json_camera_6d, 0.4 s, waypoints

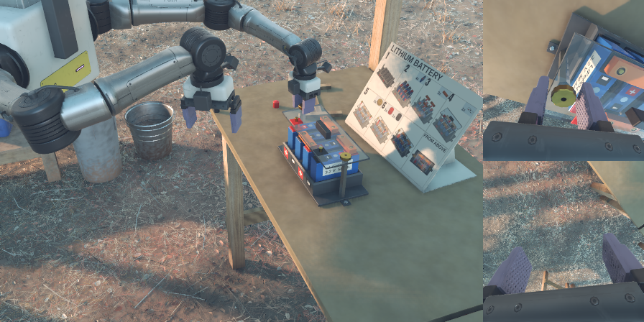R -61 -86 1193, 9 79 61, 95 12 -30, 94. L 189 -169 1676, 4 81 59, 51 49 -71, 38. Base. Camera 1843, -3 -81 -58
{"right": {"position": [-0.061, -0.086, 1.193], "rotation": [0.305, -0.606, 0.735, 0.948, 0.117, -0.297], "gripper": 0.094}, "left": {"position": [0.189, -0.169, 1.676], "rotation": [0.859, -0.327, 0.395, 0.511, 0.488, -0.708], "gripper": 0.038}, "base": [0.000, 0.000, 0.000]}

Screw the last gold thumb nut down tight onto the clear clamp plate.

{"right": {"position": [-0.061, -0.086, 1.193], "rotation": [0.305, -0.606, 0.735, 0.948, 0.117, -0.298], "gripper": 0.094}, "left": {"position": [0.190, -0.169, 1.675], "rotation": [0.060, -0.589, 0.806, 0.998, 0.008, -0.068], "gripper": 0.038}, "base": [0.000, 0.000, 0.000]}
